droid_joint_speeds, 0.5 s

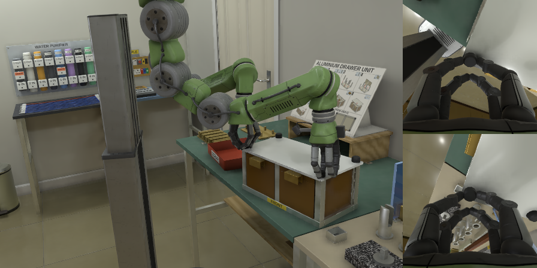R joints 23 1 42 69 127 136 51, 506 -391 177, 8 -6 -99, 59 81 0, 19, tips 18 -17 146, 18 18 146, -18 4 146, -18 -6 145. L joints -50 -19 61 70 130 142 -39, 312 -116 177, -6 -8 -99, 81 -59 0, 20, tips 19 18 146, 18 -18 146, -18 -5 145, -18 5 146. Torso joints 844. Base. Camera 131 -1343 621, 3 95 -30, 100 -5 -6

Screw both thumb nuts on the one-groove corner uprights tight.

[-0.02, 0.09, -0.17, 0.11, -0.29, 0.22, 1.28, 0.96, 0.000, 0.000, 0.000, 0.000, 0.000, 0.000, 0.000, 0.000, 0.000, 0.000, 0.000, 0.000, -0.01, -0.13, 0.36, -0.37, -0.04, 0.01, -1.50, 0.96, 0.000, 0.001, 0.000, 0.000, 0.000, 0.000, 0.000, -0.001, 0.001, 0.000, 0.001, 0.002, 0.000, 0.000, 0.000, 0.000]
